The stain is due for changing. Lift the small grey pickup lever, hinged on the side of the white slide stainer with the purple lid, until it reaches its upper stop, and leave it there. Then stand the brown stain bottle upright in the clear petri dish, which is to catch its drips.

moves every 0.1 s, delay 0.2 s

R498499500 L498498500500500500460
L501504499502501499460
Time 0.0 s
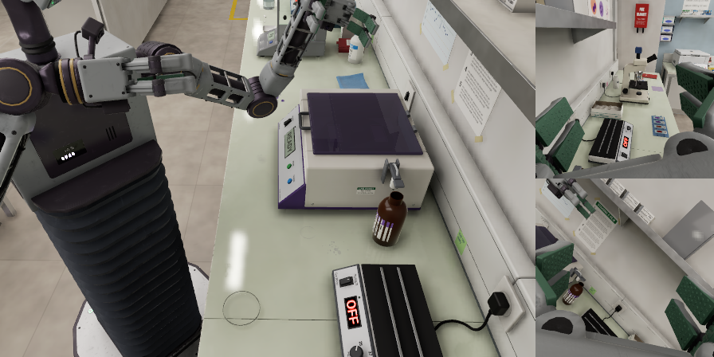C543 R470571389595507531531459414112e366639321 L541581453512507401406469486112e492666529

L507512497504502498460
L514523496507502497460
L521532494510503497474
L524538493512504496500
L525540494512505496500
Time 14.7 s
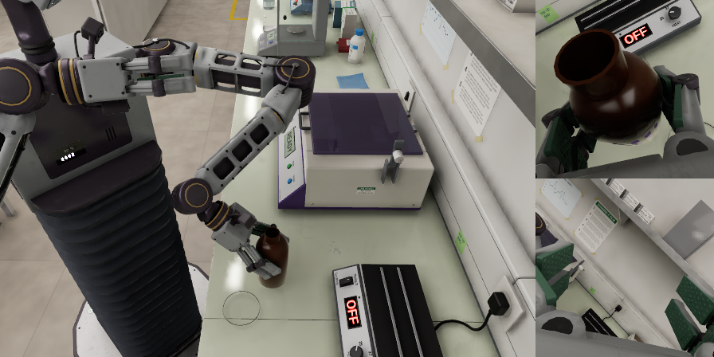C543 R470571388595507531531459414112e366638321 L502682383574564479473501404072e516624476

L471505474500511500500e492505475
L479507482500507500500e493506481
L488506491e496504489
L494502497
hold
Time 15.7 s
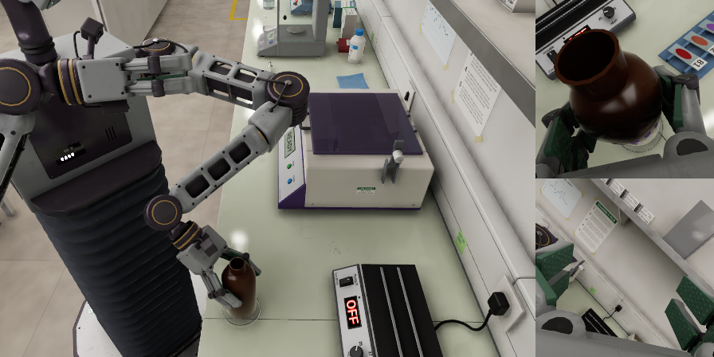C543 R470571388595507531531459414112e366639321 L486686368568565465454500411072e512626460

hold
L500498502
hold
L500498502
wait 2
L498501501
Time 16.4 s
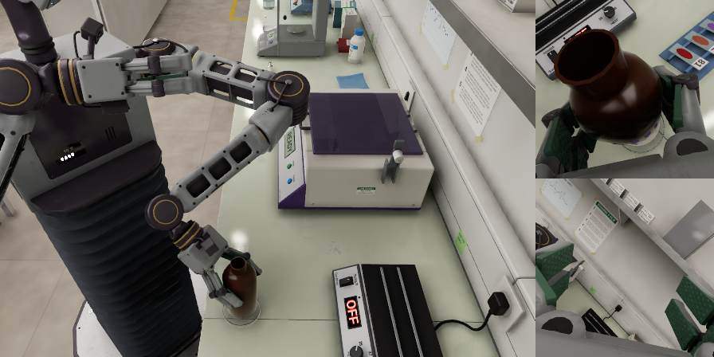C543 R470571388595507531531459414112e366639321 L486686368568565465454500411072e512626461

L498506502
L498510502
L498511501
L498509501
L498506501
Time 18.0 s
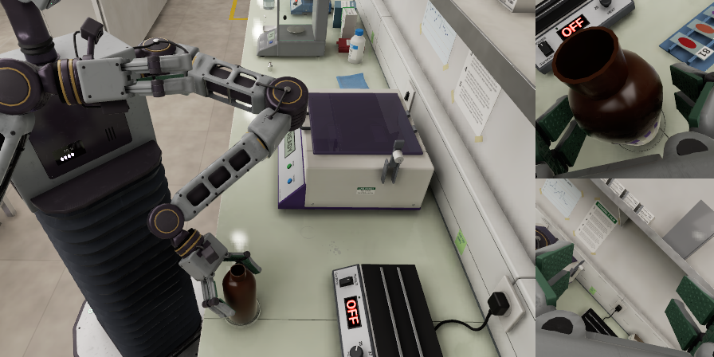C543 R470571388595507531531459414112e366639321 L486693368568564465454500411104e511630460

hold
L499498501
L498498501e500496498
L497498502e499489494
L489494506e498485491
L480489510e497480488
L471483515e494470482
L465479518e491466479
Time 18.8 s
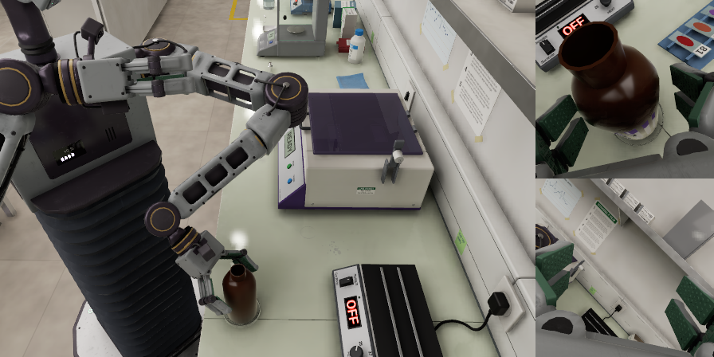C543 R470571388595507531531459414112e366639321 L483692370568564465454500411104e511626458

L465475519e489467480
L467474517e488466481
L475480514e488471485
L483483509e491480490
L491492506
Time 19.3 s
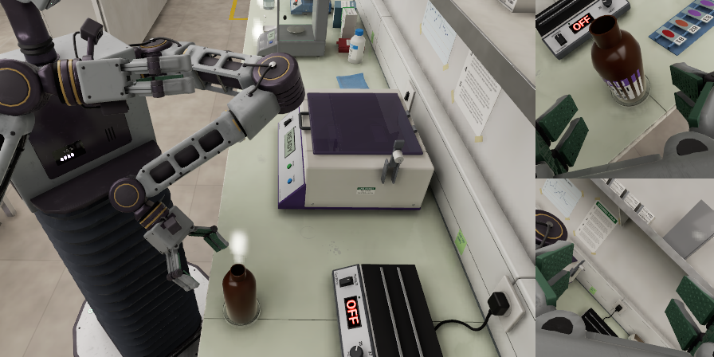C543 R470571388595507531531459414112e366639321 L466681379568564464454500411104e506609449

hold
L499498501
hold
hold
hold
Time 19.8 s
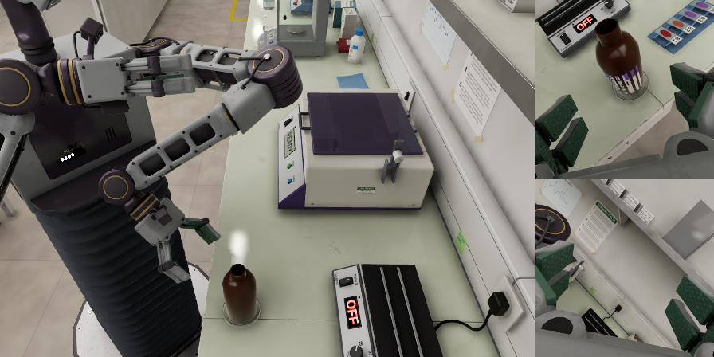C543 R470571388595507531531459414112e366639321 L463678380568564465454500411104e504604446

hold
L500499501
hold
hold
hold
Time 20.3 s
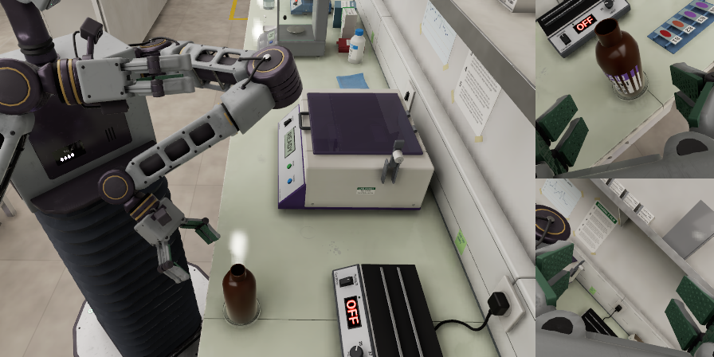C543 R470571388595507531531459414112e366639321 L463678380568564465454500411104e504604446

hold
hold
hold
hold
hold
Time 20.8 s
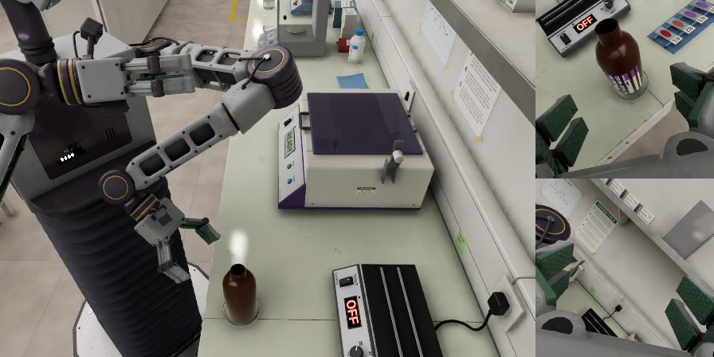C543 R470571388595507531531459414112e366639321 L463678380568564465454500411104e504604446

done
